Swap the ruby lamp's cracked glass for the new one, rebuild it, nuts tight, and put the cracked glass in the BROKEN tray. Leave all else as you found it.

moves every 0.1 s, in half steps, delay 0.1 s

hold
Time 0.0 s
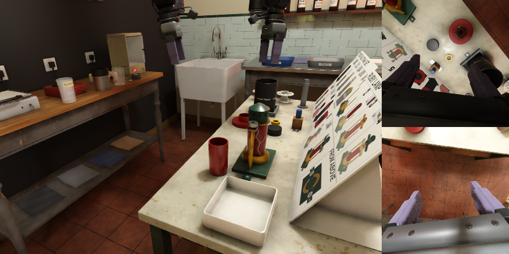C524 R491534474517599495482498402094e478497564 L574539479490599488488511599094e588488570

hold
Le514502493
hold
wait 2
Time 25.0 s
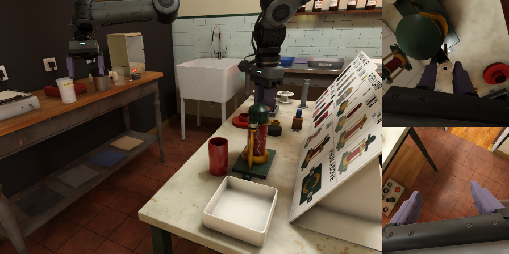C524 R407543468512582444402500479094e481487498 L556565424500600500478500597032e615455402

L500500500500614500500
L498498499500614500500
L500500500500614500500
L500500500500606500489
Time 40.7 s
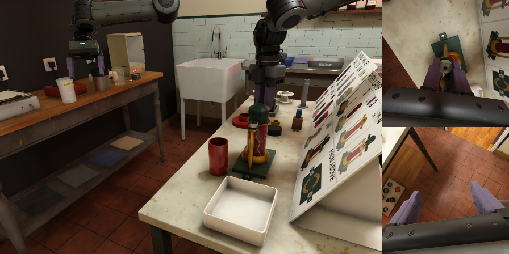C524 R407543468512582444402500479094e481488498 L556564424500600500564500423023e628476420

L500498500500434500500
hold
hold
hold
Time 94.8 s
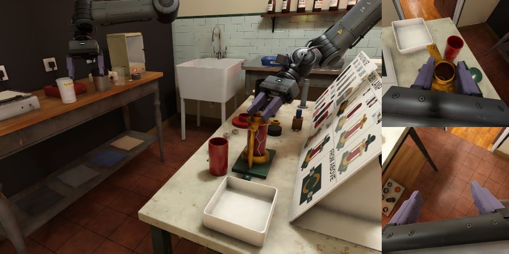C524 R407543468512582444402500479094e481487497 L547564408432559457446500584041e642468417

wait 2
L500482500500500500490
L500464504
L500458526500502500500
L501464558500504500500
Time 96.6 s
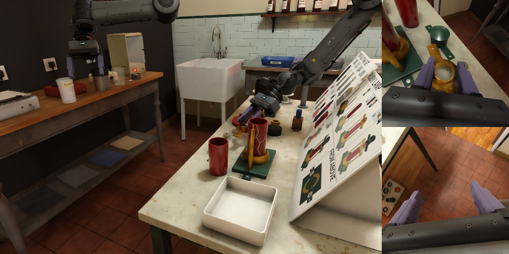C524 R407543468512582444402500480094e481487497 L546589445425558469462500592041e631487436

L501528498
hold
hold
L500500500
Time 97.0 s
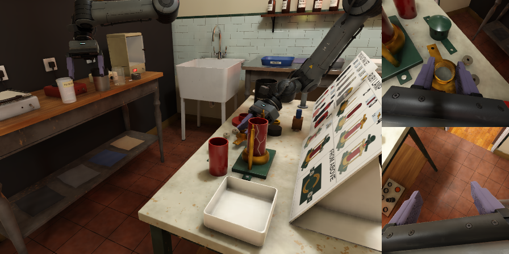C524 R407543468512582444402500480094e481487497 L546595445425559469462500593041e628490440

hold
hold
L501508498
L500516500
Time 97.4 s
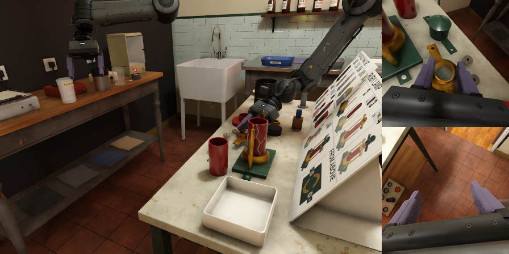C524 R407543468512582444402500479094e481487497 L546595445425559469462500593041e628490440

L499516502
L500512500500500500519
hold
hold
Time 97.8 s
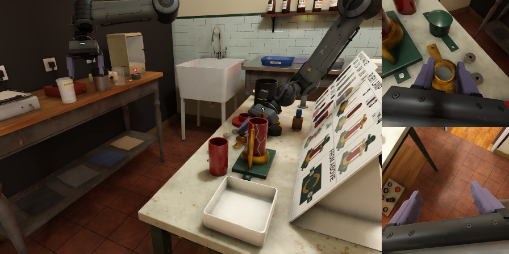C524 R407543468512582444402500480094e481487497 L546598445425559469462500593041e626492443

hold
hold
hold
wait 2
L506484502
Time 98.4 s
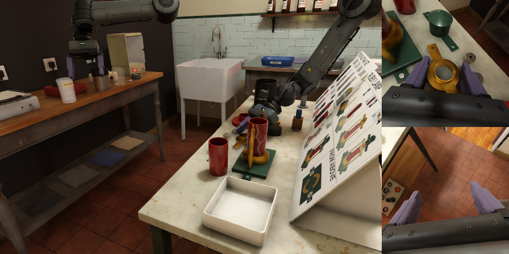C524 R407543468512582444402500479094e481487497 L546598445425559469462500593060e626492443

L511464505
L509440501500496500500
L502420497500492500506
L499406490499488502500e532464457
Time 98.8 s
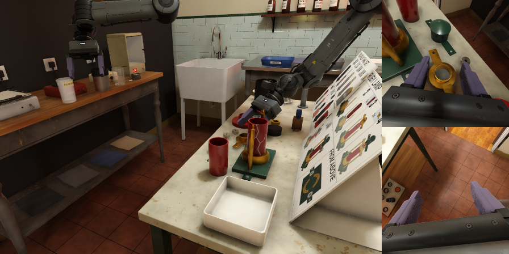C524 R407543468512582444402500479094e481487497 L548588446426559468460500592060e631489438

L499398483499484502513
L500396474499482502500
L501402461499482502515
L500422436498480503500
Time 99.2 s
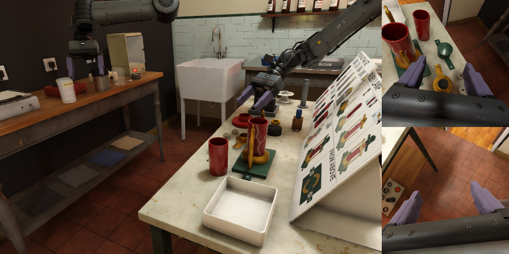C524 R407543468512582444402500479094e480487497 L548566441430559459450500586076e639481430

L498448413498480503500e514470471
L499482402498482503500e503474473
L499512397498482503500e495486482
L502536408499486502500e488498490
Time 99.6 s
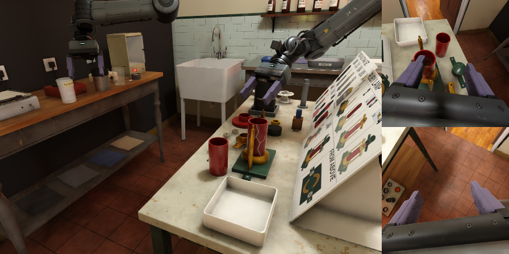C524 R407543468512582444402500480094e480487497 L548557422436557448438500578076e643474423

L501546425499490502500e483504496
L499548454
L495548485
L496540500
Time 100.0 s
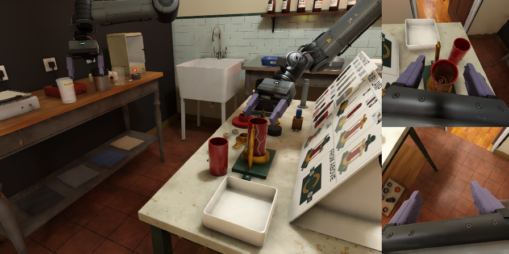C524 R407543468512582444402500480094e481487497 L548569408438555444433500574076e638476424

L500528500
L501514498
hold
L500500500
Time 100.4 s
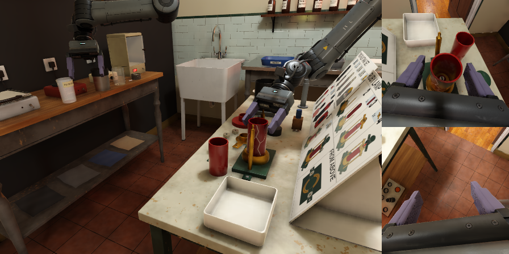C524 R407543468512582444402500480094e481487497 L548572408438555444433500574076e637478425

L500500500500500500476
hold
hold
hold
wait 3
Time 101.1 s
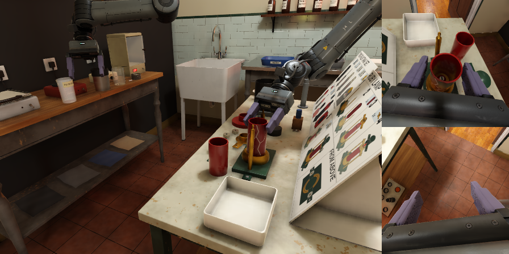C524 R407543468512582444402500479094e481487497 L548572408438555444433500574059e636478425

hold
L500500500500500500494
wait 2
L500484500
L500466500
L501452498
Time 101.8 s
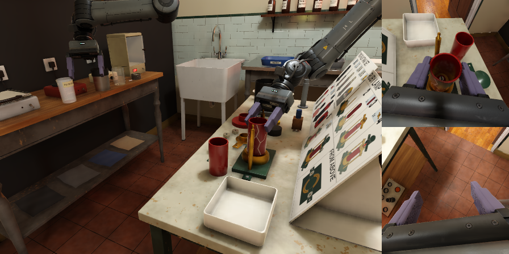C524 R407543469512582444402500480094e480487497 L547570408438556444433500574055e638476424

L501444498
L499426494
L496410491e529454469
L489404476
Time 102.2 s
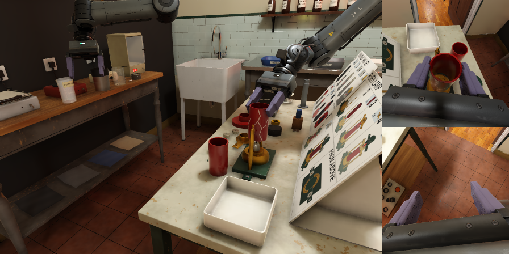C524 R407543469512582444402500479094e480487497 L548555408439556444433500574055e645468419

L484410459
L474434436
L466466416
L462498407
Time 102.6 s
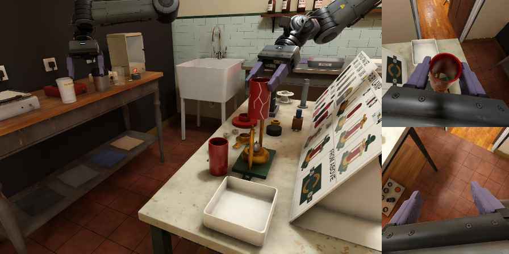C524 R407543468512582444402500479094e481487497 L543539396438555444433500574055e647459412

L464524408
L466540412e451506483
L465546414
L468554416
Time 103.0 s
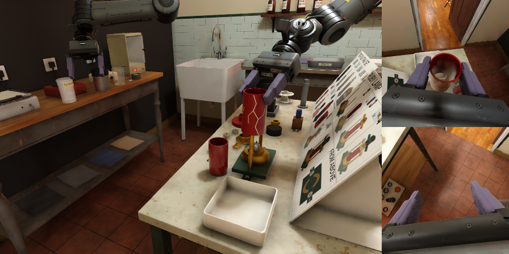C524 R407543468512582444402500480094e481487497 L535545376438555444433500574055e637460409

L471560420
L473566428
L476572437
L484570459
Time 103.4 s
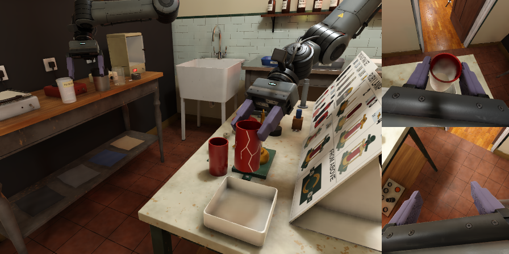C524 R407543468512582444402500480094e481487497 L529557360438555444433500574055e626465410

L491556480
L499532494
hold
hold
